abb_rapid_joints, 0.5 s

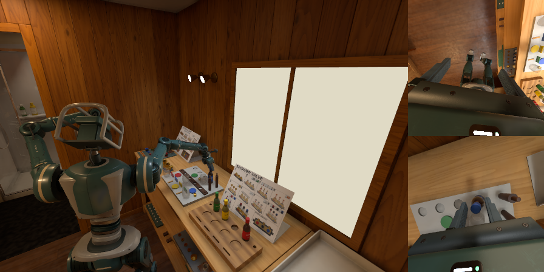R joints 97 7 108 73 -98 -54 -12, 470 -629 150, 14 -32 -94, -92 -39 -1, 40. L joints 136 30 -104 94 -50 98 -119, 400 116 435, 0 0 -100, 0 -100 0, 110. Torso joints 466. Base. Camera -795 -366 893, 93 -15 -34, -16 -99 0
T_ROB_R: MoveAbsJ [97.3,7.1,108.5,72.5,-98.5,-54.0,-11.7], vmax, fine, tool0;
T_ROB_R: g_MoveTo 40.1;
T_ROB_L: MoveAbsJ [136.3,30.2,-104.4,94.0,-50.1,97.8,-118.5], vmax, fine, tool0;
T_ROB_L: g_MoveTo 110.0;
Set_torso [466.5];
Set_base [0.0,0.0,0.0];

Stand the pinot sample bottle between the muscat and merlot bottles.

T_ROB_R: MoveAbsJ [96.6,7.2,108.9,72.3,-97.9,-53.5,-11.7], vmax, fine, tool0;
T_ROB_R: g_MoveTo 0.1;
Set_base [0.1,0.1,0.0];
